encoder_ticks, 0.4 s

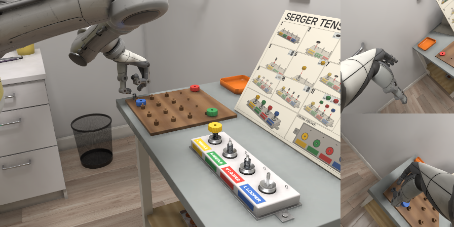R joints 101 36 -99 132 47 -68 106, 494 83 857, 0 0 -100, 90 44 0, 11, tips 16 31 122, 18 71 124, 7 46 80, -11 43 71. L joints 62 77 -23 123 79 -98 55, 584 339 1087, 0 0 -100, -100 0 0, 104, tips 9 10 133, 25 -112 135, 6 -113 135, -11 -113 131. Torso joints 571. Base. Camera 381 -900 1222, 20 89 -41, 97 -24 -4
3203,2452,920,3551,2580,1276,3255,11,16,31,122,18,71,124,7,46,80,-11,43,71,2755,2925,1783,3450,2941,933,2673,104,9,10,133,25,-112,135,6,-113,135,-11,-113,131,571,0,0,2048

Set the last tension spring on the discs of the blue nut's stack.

3199,2452,918,3552,2574,1275,3256,11,16,31,122,18,70,124,7,47,80,-11,43,71,2755,2925,1782,3449,2941,933,2673,104,9,10,133,25,-112,135,6,-113,135,-11,-113,131,571,0,0,2048
